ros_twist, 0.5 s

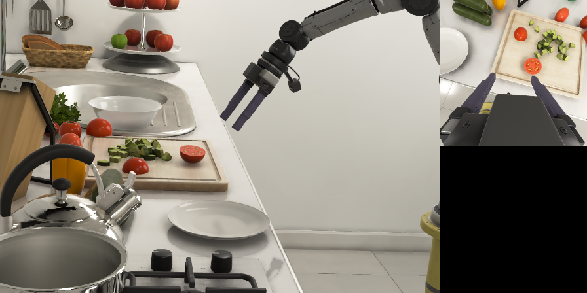R 502 -181 145, 55 10 -83, 20 -98 2, 80. Camera 728 1441 530, -12 -96 -26, -99 11 7

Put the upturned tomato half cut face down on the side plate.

twist: {linear: {x: 0.038, y: -0.125, z: -0.091}, angular: {x: 0.06, y: -0.47, z: 0.17}}
gripper: {position: 0.080}
